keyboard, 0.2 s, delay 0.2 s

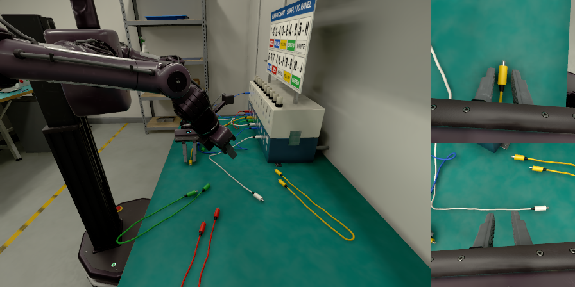R 33 310 541, 45 82 35, 61 1 -79, 24. L -110 432 701, 4 82 -57, -100 0 -7, 24. Base. Camera 449, -1 46 89, 100 2 0

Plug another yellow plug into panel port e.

L> x24
